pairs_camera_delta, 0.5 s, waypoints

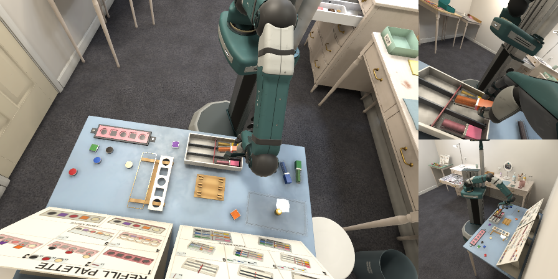R 102 32 814, -29 35 89, 27 -86 43, 17, tips 15 30 124, 21 60 125, 4 64 125. Base. Camera 1599, 9 -47 -88

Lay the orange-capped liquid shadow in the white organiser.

position x=-5 y=+15 z=+29 rotation rx=-1.8 ry=+0.0 rz=+0.4 grip=-15 thumb thumb_x=+1 thumb_y=+8 thumb_z=-2 index index_x=+0 index_y=-6 index_z=-2 middle middle_x=+0 middle_y=-2 middle_z=-1 | base forward=+0 left=+0 turn_left=+0.0
